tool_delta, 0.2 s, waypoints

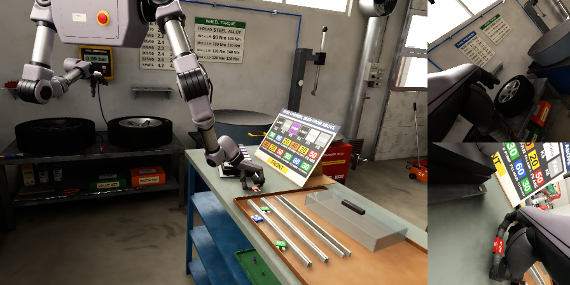R 199 507 1017, 23 90 -36, 93 -10 34, 15, tips 14 25 108, 23 65 109, 5 44 74, -11 40 66, -27 38 60. L -626 198 1539, 0 88 48, -25 46 -85, 96, tips 15 12 123, 26 -105 124, 5 -106 125, -16 -106 122, -40 -102 103. Base. Camera 508, 2 29 96, 100 -5 0

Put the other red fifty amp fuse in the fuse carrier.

R501498503500500500495t502504499i500496498m500500497r500500497l500500497 L499500500 B500500500
